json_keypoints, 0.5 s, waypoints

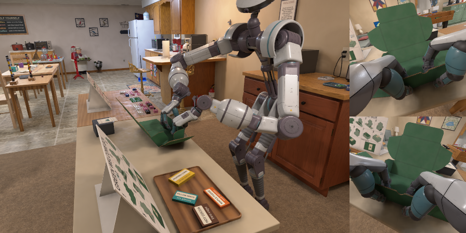R 659 -16 34, -2 34 -94, 100 6 1, 27, tips 21 31 153, 30 79 154, 6 78 152. L 656 75 25, 3 -34 -94, -100 -7 -1, 0, tips 22 -43 153, 30 -61 153, 6 -64 151. Base. Camera 1126 1207 586, -35 -87 -35, -93 38 -2
{"right": {"points": [661.3, -57.4, 147.1, 636.1, -17.7, 34.2, 682.6, -14.8, 34.5], "thumb": [20.8, 31.3, 153.2], "index": [30.0, 78.7, 153.6], "middle": [5.6, 77.8, 152.3]}, "left": {"points": [652.0, 115.8, 137.8, 645.7, 74.1, 25.0, 665.6, 75.4, 25.2], "thumb": [21.9, -43.5, 153.4], "index": [29.8, -61.3, 153.2], "middle": [6.3, -64.1, 151.5]}, "base": [0.0, 0.0, 0.000]}

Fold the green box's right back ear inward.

{"right": {"points": [665.9, -95.9, 236.2, 632.4, -66.2, 121.6, 685.4, -53.4, 122.4], "thumb": [21.4, 30.5, 153.2], "index": [30.1, 85.8, 153.9], "middle": [5.6, 86.0, 154.6]}, "left": {"points": [654.0, 116.3, 126.9, 647.1, 74.9, 14.1, 667.0, 76.3, 14.1], "thumb": [22.7, -59.6, 148.4], "index": [29.3, -55.9, 151.1], "middle": [6.2, -64.5, 152.4]}, "base": [0.1, 0.0, 0.000]}
